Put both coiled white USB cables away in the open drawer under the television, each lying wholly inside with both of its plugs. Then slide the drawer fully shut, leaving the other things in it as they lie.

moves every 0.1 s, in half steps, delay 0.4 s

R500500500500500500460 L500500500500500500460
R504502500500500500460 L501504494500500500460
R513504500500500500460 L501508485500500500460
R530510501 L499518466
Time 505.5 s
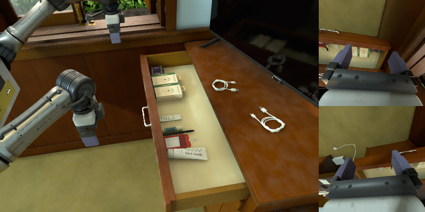C546 R441640357500600500487500599094e387606297 L445628483500600500487500599094e375596524

R547514503500500500463 L499528446500500500463
R564520505 L500540427
R580524505 L500548413e527506462
R588528507 L498550408
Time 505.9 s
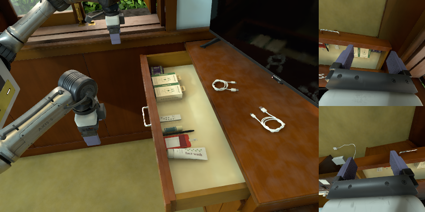C546 R443640357500600500488500599081e387606298 L445629481500600500487500599081e376596524

R590530506e545510559 L499550406
R590530506e543512563 L499550406
R590528506e546516571 L499550406
R583526507 L500548413
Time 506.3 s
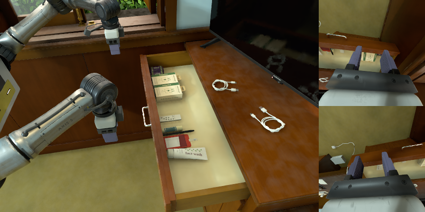C546 R457645358499600500487499599048e394608304 L444637466500600500487500599048e380597518

R573524506 L500544422
R554518504 L498532439
R537512502 L498522459
R520506501 L500512478
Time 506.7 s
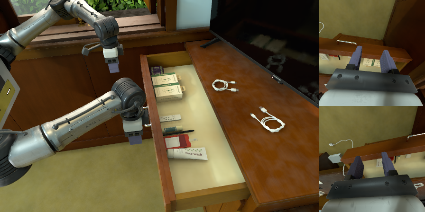C546 R475651359499600500488499599048e403611317 L444648447500600500487500599048e387600507

hold
hold
hold
hold
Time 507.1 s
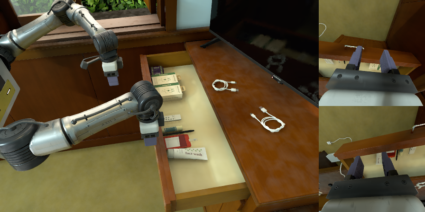C546 R485654360499600500488499599048e409615329 L444654436500600500487500599048e392603499

B503500500
B509500500
B519501500
B529501500
R507496503 B538501500
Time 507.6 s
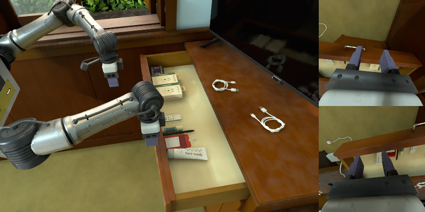C546 R485654360500600500488500599048e410615330 L444654435500600500487500599048e392603498

B547501500
B555501500
B561501500
B565502500
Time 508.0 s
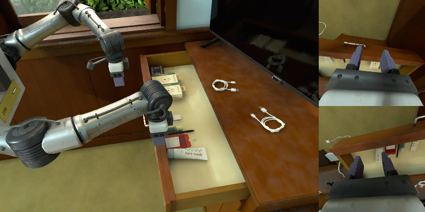C546 R493654361500600500488500599048e416615331 L452654436500600500487500599048e399603499

B569502499
B573502499
B574502500
B574502500
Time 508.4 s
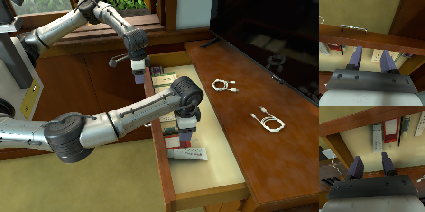C546 R513654364500600500488500599048e437615334 L471654439500600500487500599048e420603502

B572502500
B570502500
B565502500
B559502500
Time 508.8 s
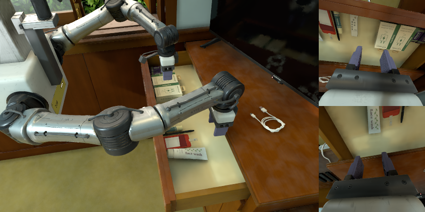C546 R542654368500600500488500599048e466615338 L501654443500600500488500599048e449603506

B553501500
B546501500
B538501500
B529501500
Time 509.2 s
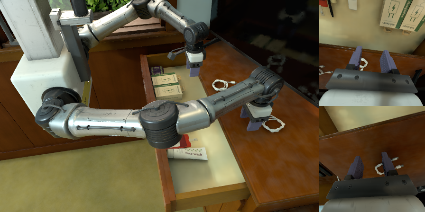C546 R570654373500600500488500599048e494615343 L529654448500600500488500599048e477603511

B519500500
B509500500
hold
hold
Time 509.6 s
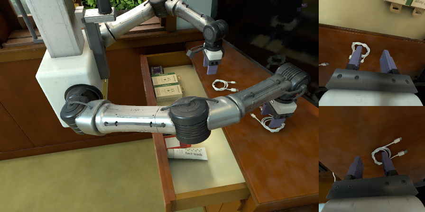C546 R591654376500600500488500599048e514615345 L550654451500600500488500599048e496603514

hold
hold
hold
hold
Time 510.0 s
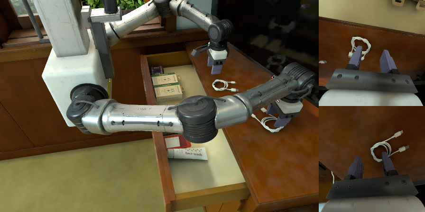C546 R595654376500600500488500599048e519615346 L554654451500600500488500599048e501603514

hold
R504506500 L504506500
R513514500 L512514499
R528528502 L523528498
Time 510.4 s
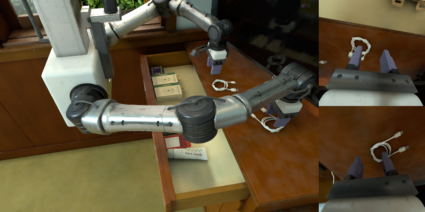C546 R594654376500600500488500599048e518615346 L553654451500600500488500599048e501603514

R536540504 L531540500
R531550504 L529550501
R523550502 L520550501
R513542500 L510542498
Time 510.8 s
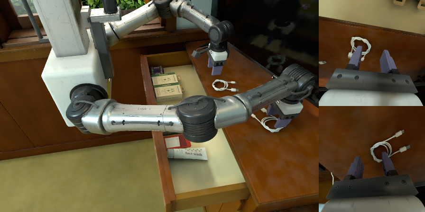C546 R596656376500600500488500599048e519616347 L555656451500600500488500599048e502604514

R506528501 L504528497
R501514498
L500502500
hold
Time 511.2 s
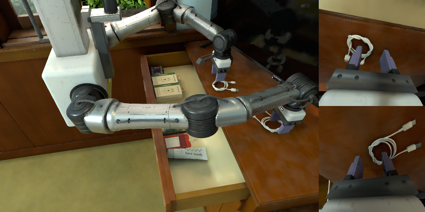C546 R602665377500600500488500599048e523623356 L560665451500600500487500599048e505611511

L500500500
hold
R500502500 L502504501
R502504501 L502506501
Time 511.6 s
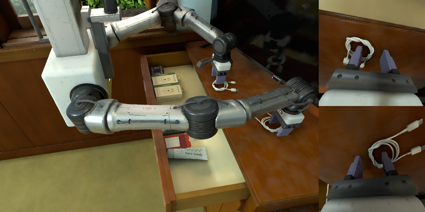C546 R602668377500600500488500599048e523625356 L560668451500600500488500599048e506613511

R502506501 L500508500
R500506500 L500506500
R500508500 L500508500
R501508498 L500508500
R500508500 L500508500e498496499
R500508500 L500506500
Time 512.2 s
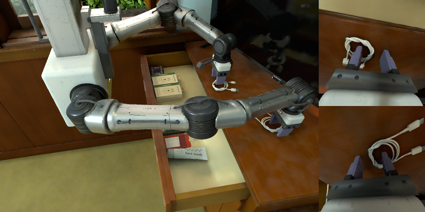C546 R602669377500600500488500599048e523625356 L560669451500600500488500599048e506613511

R500508500 L500506500
R500506500 L500508500
R500506500 L499508502
R500508500 L500508500
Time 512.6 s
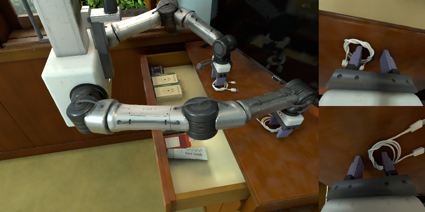C546 R602670377500600500488500599048e523626356 L560671451500600500488500599048e506614511

R500508500 L500508500
R500500500 L500500500
hold
hold
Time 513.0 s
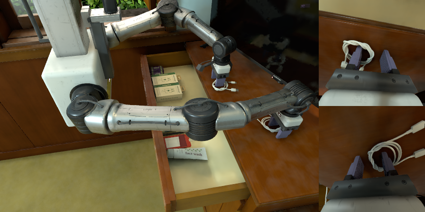C546 R602672377500600500488500599048e523627356 L560672451500600500488500599048e506614511

hold
hold
hold
R498498499 L500498500
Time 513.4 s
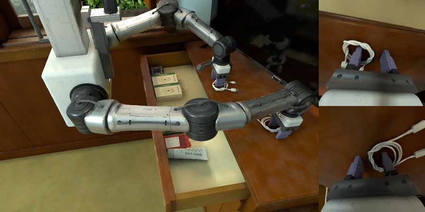C546 R602672377500600500488500599048e523627356 L560672451500600500488500599048e506614511

R498496499498500499460 L500498500500500500460
R500496500498500499460 L500498500500500500460
R500500500500500500460 L500498500500500500460
R499502502499500502460 L499498502501500498460
R500500500500500500465 L500500500501500498462
L500502500500500500500
hold
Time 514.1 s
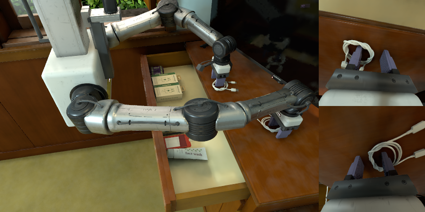C546 R602671377500600500488501599043e523626356 L560672451500600500488500599047e506614511

hold
hold
hold
L497504501
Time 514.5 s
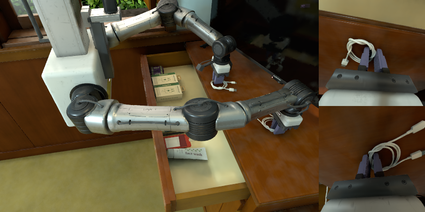C546 R602671377500600500488500599009e523626356 L560671451501600500488500599014e506613511

R497492501 L496498500
R497480501 L496486500
R496456500500504500500 L496464500
R492436498500510500500 L494442499500498500500
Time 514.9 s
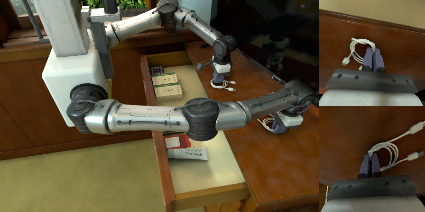C546 R603671377500600500488500599005e523626356 L561671451500600500487500599006e506613511

R479422497500520500500 L484426497500494500500
R470424494500528500500 L471422495500492500500e479448506
R467432495500530500500 L465428494500492500500
R471446495501526503500 L467440495500492500500
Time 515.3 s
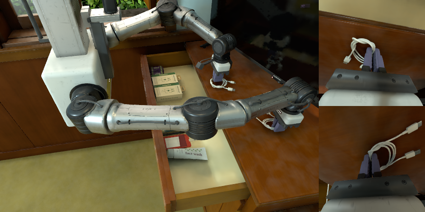C546 R602669377500600500488500599005e523625356 L560669451500600500488500599006e505612511

R479462497501518503500e487472485 L477458498
R487474498500512500500 L487472498502496501500
L494488499
hold
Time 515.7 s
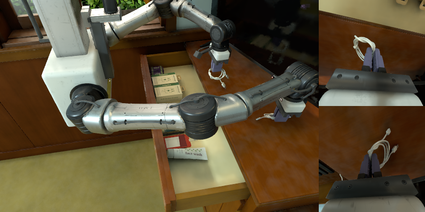C546 R597652376501600499505501600005e520616350 L555653450501600500483500599006e502603512

R500500500
hold
hold
R500500500500502500500
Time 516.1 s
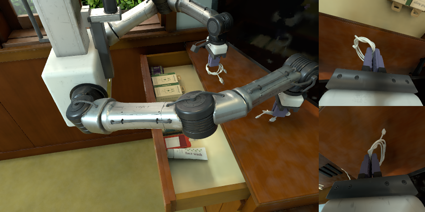C546 R594646376500600499515501599005e518612347 L551646450500600501480499598006e500599513

hold
hold
hold
hold
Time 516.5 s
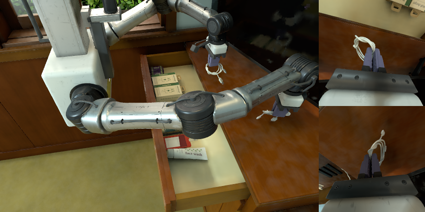C546 R594646376500600500515500599005e518612347 L551646450500600501480499598006e500599513

B496500500
B484500500
B469499500
B461499500
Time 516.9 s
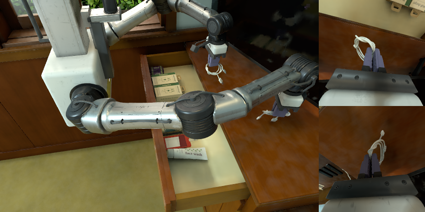C546 R594646376500600500516500599005e518612347 L551646450500600501480499598006e500599513

R488506497 B465499500
B480500500
hold
hold
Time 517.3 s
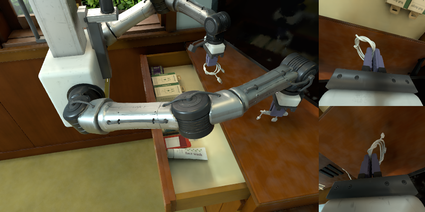C546 R589645375500600500516500599005e512612347 L547645449501600501480499598006e494599512

hold
hold
hold
hold
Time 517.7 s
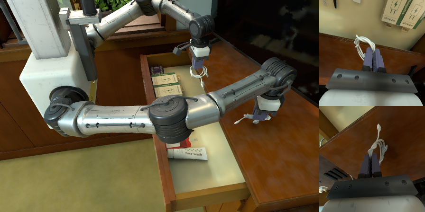C546 R576647373500600499516501599005e502612345 L534647447500600501480499598006e484599511

hold
hold
hold
hold
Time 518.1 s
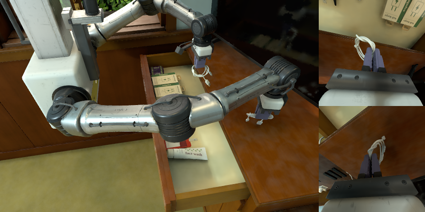C546 R578646373500600500516500599005e503612345 L536646448500600501480499598006e485599511

hold
hold
hold
hold
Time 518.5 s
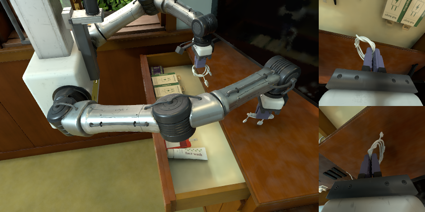C546 R579646374500600500516500599005e503612345 L536646448500600501480499598006e485599511

hold
R493500497500504500500 L496500498
R483500489500510500500 L494500495
R468500480500518500500 L487500489500498500500
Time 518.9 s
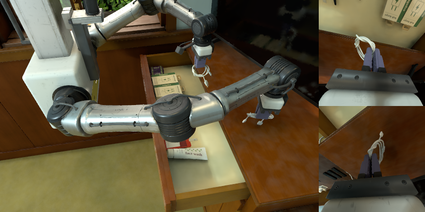C546 R579646374500600500516500599005e503612345 L536646448500600501480499598006e485599511

R451500472500524500500 L482504482500496500500
R440500464500530500500 L475510479500494500500
R432500461502534501500 L472516475500494500500
R429500459502538501500e452492421 L469528476500492500500
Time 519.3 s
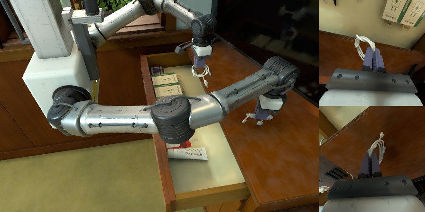C546 R578646373500600499517500598005e502612343 L536646448500600501480499598006e485599511

R429500459500538500500 L471540477499492502500
R431500460499538502500 L477552482499492502500
R431502460501538503500 L484556488500492500500
R436506462502538501500 L489558495500492500500e507516499
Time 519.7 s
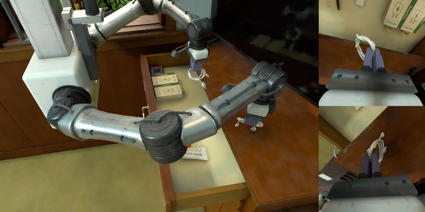C546 R566646366501600500538500593005e495611327 L531648443500600501476499597006e485598510

R441514465500536500500 L493558497500492500500e507516499
R448524470499536502500 L496562500500492500500e509522500
R456532476500538500500 L496562498500494500500e511528501
R465544481500538500500 L497560501498494499500e511528501
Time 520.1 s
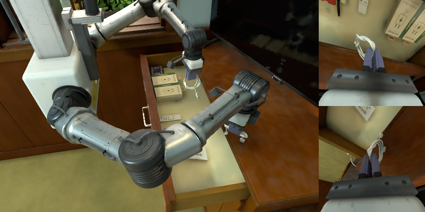C546 R552646358500600499561500579005e485611313 L526658440500600501471499596006e486601510

R470554483500538500500 L496558500498494499500e509524500
R478564490502536501500 L496558503500494500500
R486572493502536501500 L496554505
R493578497500536500500e495520491 L497552507500498500500
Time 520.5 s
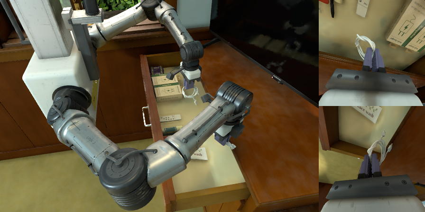C546 R542650352500600500577500564005e476614303 L525669439500600501466499594006e488606510

R494582499500536500500 L496550509
R489588499500534500500 L496550509
R480592495500528500500 L496548509
R471588490500518500500 L497544507
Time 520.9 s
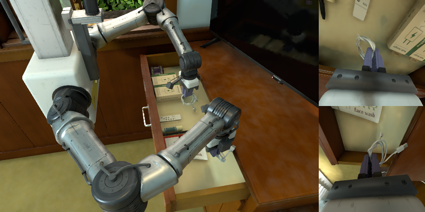C546 R536663349500600500592500539005e472619299 L524682440500600500463500593006e490611510

R466580488 L497538507
R468572489e483522485 L497532505
R474562490501500498500e486516489 L498526504e503506495
R481548493 L499518502e502504496
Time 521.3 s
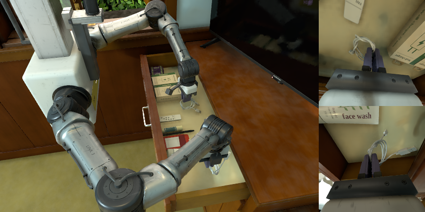C546 R534679349499600500598501518005e472624297 L524691441500600500462500593006e491617511

R487532496500500500530 L500512500500500500529
R495516497 L500508500
R498508499
L502502501
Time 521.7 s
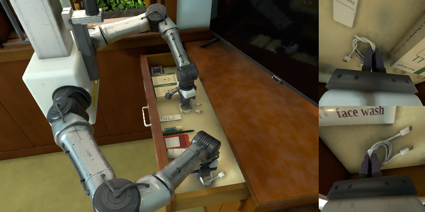C546 R528695347499600500599501513005e469630294 L523699443500600500462500593006e492620511

hold
hold
hold
hold
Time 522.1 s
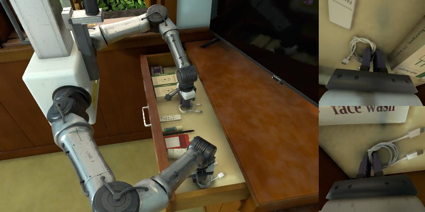C546 R526701346500600500599500513011e468631293 L523701443500600500462500593011e492621511

hold
R500488500 L498490499
R500472500 L498478499
R500446500 L496456500
R500424500 L496438500
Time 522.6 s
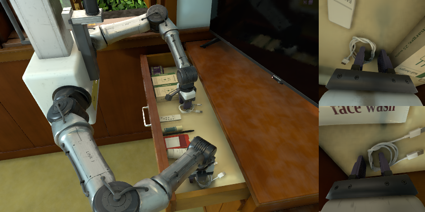C546 R526701346500600500599500513035e468631293 L523701443500600500462500593035e492621511

R502404501 L492414498e484448510
R500396500 L484404497e480440508
R500398500 L466400492500504500500e477438511
R500410500 L445412489500506500500e475442510
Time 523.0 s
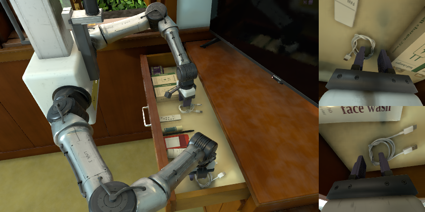C546 R526693346500600500599500513035e467630293 L522695443500600500462500593035e492619511

R500434500 L423432485500508500500e476448508
R498458499 L407454481502510501500e479456506
R498480499 L397478479501512503500e485466499
L393492477499512502500
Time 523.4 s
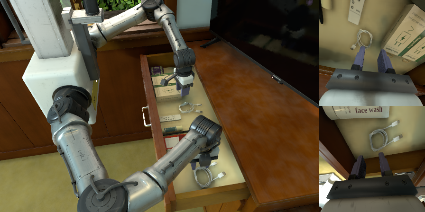C546 R526673346500600500599500513035e464625292 L518676442500600500464500593035e488608514

L391500478500512500500
L391504478500512500500
L391508476500514500500e497476465
L398518477499514502500e500482458
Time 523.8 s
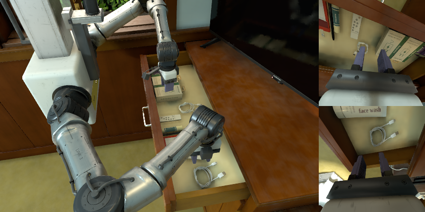C546 R525665346500600500599500513035e464621292 L499667438500600500471500596035e483598515

L418548482499512502500
L444578488501508503500
L476588495501506503500
L501578498
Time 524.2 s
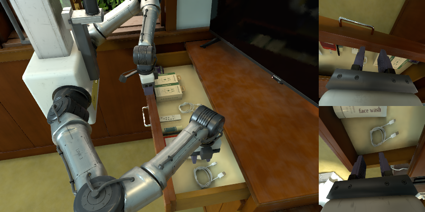C546 R525665346500600500599500513035e464621292 L479668434501600500478500598035e482593510

R502500501 L522552504
L535524506499500497500
L547506508500500491500
L558502508503502484500
